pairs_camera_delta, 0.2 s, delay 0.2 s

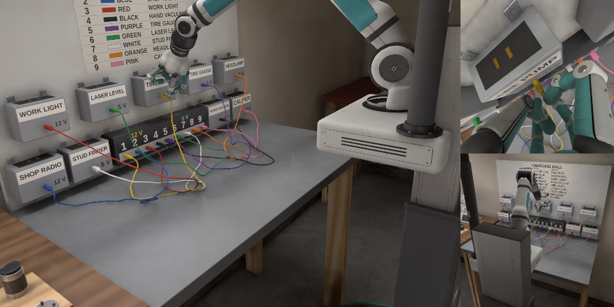R -221 -224 1343, -38 68 63, 68 67 -31, 30, tips 0 28 99, 25 -8 108, 12 17 146, -12 17 147, -25 -8 109. Base. Camera 526, -5 -93 -36

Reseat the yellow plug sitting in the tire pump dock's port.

position x=-1 y=+17 z=+8 rotation rx=-0.2 ry=-0.1 rz=+0.4 grip=-1 thumb thumb_x=+0 thumb_y=+0 thumb_z=+0 index index_x=+0 index_y=+0 index_z=+0 middle middle_x=+0 middle_y=+0 middle_z=+0 ring ring_x=+0 ring_y=-1 ring_z=-1 little little_x=+0 little_y=+0 little_z=+1
